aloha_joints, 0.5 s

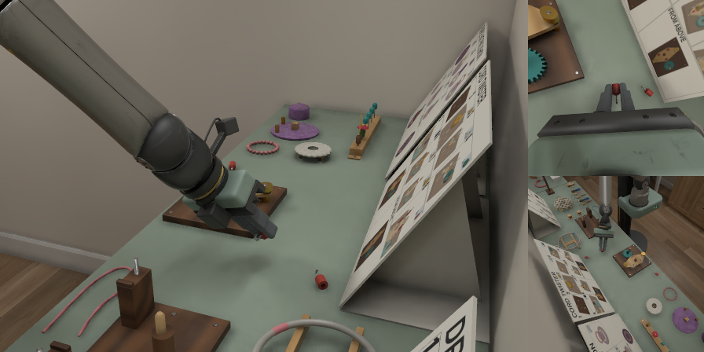R joints 101 35 41 118 41 -6 76, 315 -515 835, 47 -47 -75, -30 -88 37, 14. Torso joints 412. Camera -370 -765 1260, 85 31 -42, 34 -94 0
[1.759, 0.606, 0.713, 2.058, 0.724, -0.097, 1.325, 0.13, 0.412]

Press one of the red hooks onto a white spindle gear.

[1.057, 0.464, 0.114, 2.034, 0.577, -0.030, 0.980, 0.07, 0.412]
